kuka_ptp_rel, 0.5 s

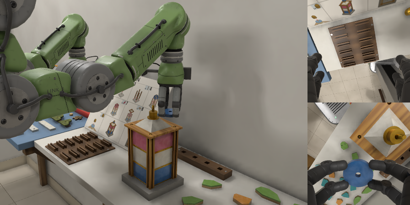R joints -22 -2 78 42 104 165 72, 502 -29 265, 0 -1 -100, 58 81 -1, 32, tips 19 -24 130, 18 24 130, -18 22 130, -18 -25 130. L joints 36 -35 87 66 73 -163 127, 359 402 224, 0 0 -100, 0 -100 0, 126, tips 18 74 147, 18 -74 147, -18 -74 147, -18 74 147. Torso joints 842. Base. Camera 79 -736 561, 44 84 -30, 89 -46 1

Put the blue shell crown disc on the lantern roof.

R: PTP_REL {A1 -8.48, A2 9.32, A3 -5.90, A4 -3.48, A5 0.35, A6 -0.36, A7 8.83}
R: GRIP(17.0)
L: PTP_REL {A1 -0.05, A2 -0.22, A3 0.13, A4 0.12, A5 0.00, A6 -0.02, A7 0.07}
